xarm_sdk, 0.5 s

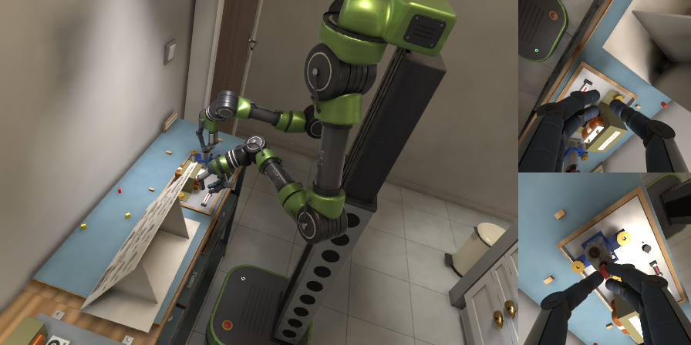R 455 -138 131, 0 4 -100, -89 46 2, 2, tips 0 -10 146, 12 10 147, -12 8 146. L 360 98 142, 34 0 -94, 80 53 29, 13, tips 0 15 146, 12 -15 147, -12 -14 147. Base. Camera 132 1035 1021, 6 -78 -62, -95 -24 21
right.set_servo_cartesian([454.7, -137.6, 131.0, 178.9, 1.8, -117.1])
right.set_gripper_position(11)
right.move_thumb(0.0, -9.7, 145.8)
right.move_index(11.5, 10.5, 146.8)
right.move_middle(-11.5, 7.5, 145.8)
left.set_servo_cartesian([360.0, 97.5, 142.5, 163.0, 10.3, 120.2])
left.set_gripper_position(87)
left.move_thumb(0.0, 15.5, 145.6)
left.move_index(11.5, -14.7, 146.6)
left.move_middle(-11.5, -14.2, 146.6)
base.move(0.0, 0.0, 0.0)

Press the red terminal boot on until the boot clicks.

right.set_servo_cartesian([454.8, -137.4, 130.9, 178.9, 1.8, -117.1])
right.set_gripper_position(88)
right.move_thumb(0.0, -15.8, 145.8)
right.move_index(11.5, 14.4, 146.9)
right.move_middle(-11.5, 13.8, 146.8)
left.set_servo_cartesian([360.1, 97.8, 142.4, 163.0, 10.3, 120.2])
left.set_gripper_position(89)
left.move_thumb(0.0, 15.7, 145.7)
left.move_index(11.5, -14.8, 146.9)
left.move_middle(-11.5, -14.2, 146.9)
base.move(-0.1, 0.0, 0.0)
